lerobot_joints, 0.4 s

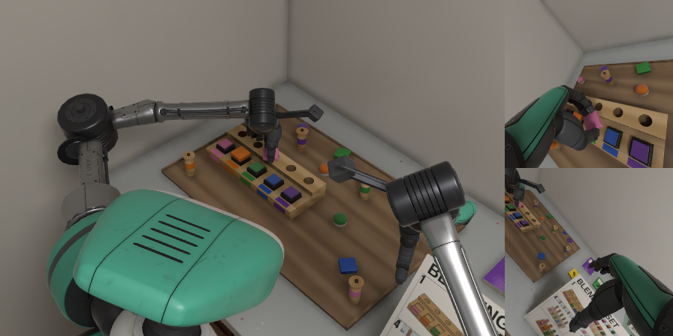R joints 144 49 -73 108 -74 96 -138, 418 -112 360, 0 -1 -100, 91 42 0, 96, tips 15 -12 123, 21 106 124, 4 106 125, -13 107 122, -28 104 102. L joints 141 73 -117 112 65 -93 90, 535 393 109, 0 -1 -100, -58 -81 1, 27, tips 15 -26 124, 24 -68 125, 7 -68 125, -10 -41 58, -22 -41 53. Torso joints 142. Base. Camera -60 -443 1009, 40 61 -68, 83 -56 -2
{"right_j1.pos": 144.2, "right_j2.pos": 49.3, "right_j3.pos": -73.0, "right_j4.pos": 108.1, "right_j5.pos": -73.6, "right_j6.pos": 95.9, "right_j7.pos": -138.0, "right_grip.pos": 100, "right_thumb_x.pos": 14.9, "right_thumb_y.pos": -12.0, "right_thumb_z.pos": 123.1, "right_index_x.pos": 21.1, "right_index_y.pos": 105.6, "right_index_z.pos": 124.2, "right_middle_x.pos": 3.9, "right_middle_y.pos": 106.3, "right_middle_z.pos": 125.3, "right_ring_x.pos": -12.5, "right_ring_y.pos": 106.7, "right_ring_z.pos": 121.6, "right_little_x.pos": -28.1, "right_little_y.pos": 104.4, "right_little_z.pos": 102.2, "left_j1.pos": 140.6, "left_j2.pos": 73.0, "left_j3.pos": -116.7, "left_j4.pos": 112.1, "left_j5.pos": 65.1, "left_j6.pos": -93.1, "left_j7.pos": 89.7, "left_grip.pos": 29, "left_thumb_x.pos": 14.8, "left_thumb_y.pos": -25.5, "left_thumb_z.pos": 123.9, "left_index_x.pos": 23.8, "left_index_y.pos": -67.6, "left_index_z.pos": 125.2, "left_middle_x.pos": 6.8, "left_middle_y.pos": -68.3, "left_middle_z.pos": 124.7, "left_ring_x.pos": -9.7, "left_ring_y.pos": -41.0, "left_ring_z.pos": 57.8, "left_little_x.pos": -21.6, "left_little_y.pos": -40.7, "left_little_z.pos": 53.0, "t1.pos": 141.9, "forward.pos": 0.0, "left.pos": 0.0, "turn_left.pos": 0.0}

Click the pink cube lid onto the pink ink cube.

{"right_j1.pos": 144.2, "right_j2.pos": 49.3, "right_j3.pos": -73.0, "right_j4.pos": 108.1, "right_j5.pos": -73.6, "right_j6.pos": 95.9, "right_j7.pos": -138.0, "right_grip.pos": 100, "right_thumb_x.pos": 14.9, "right_thumb_y.pos": -12.0, "right_thumb_z.pos": 123.1, "right_index_x.pos": 21.1, "right_index_y.pos": 105.6, "right_index_z.pos": 124.3, "right_middle_x.pos": 3.9, "right_middle_y.pos": 106.3, "right_middle_z.pos": 125.3, "right_ring_x.pos": -12.6, "right_ring_y.pos": 106.7, "right_ring_z.pos": 121.6, "right_little_x.pos": -28.2, "right_little_y.pos": 104.3, "right_little_z.pos": 102.2, "left_j1.pos": 137.0, "left_j2.pos": 74.9, "left_j3.pos": -116.2, "left_j4.pos": 100.9, "left_j5.pos": 62.6, "left_j6.pos": -104.0, "left_j7.pos": 103.2, "left_grip.pos": 13, "left_thumb_x.pos": 19.9, "left_thumb_y.pos": -66.5, "left_thumb_z.pos": 104.8, "left_index_x.pos": 20.8, "left_index_y.pos": -44.9, "left_index_z.pos": 117.1, "left_middle_x.pos": 5.5, "left_middle_y.pos": -48.2, "left_middle_z.pos": 115.6, "left_ring_x.pos": -9.7, "left_ring_y.pos": -42.0, "left_ring_z.pos": 55.8, "left_little_x.pos": -21.6, "left_little_y.pos": -41.7, "left_little_z.pos": 51.0, "t1.pos": 141.8, "forward.pos": -0.1, "left.pos": 0.0, "turn_left.pos": 0.0}
